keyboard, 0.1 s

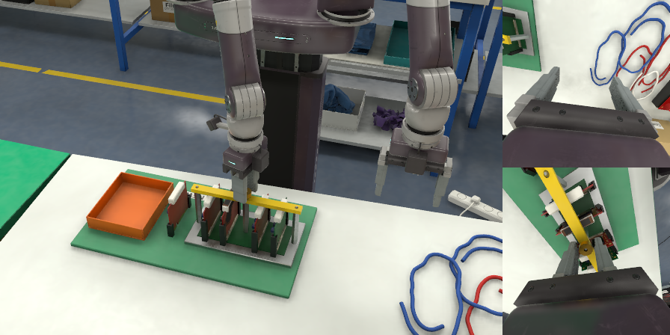R -10 780 906, 0 100 1, 53 -1 85, 32. L 293 688 796, 0 100 0, 96 0 -30, 94. Base. Camera 1678, 0 62 78, 100 0 0

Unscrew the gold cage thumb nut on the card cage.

R> r1 e13
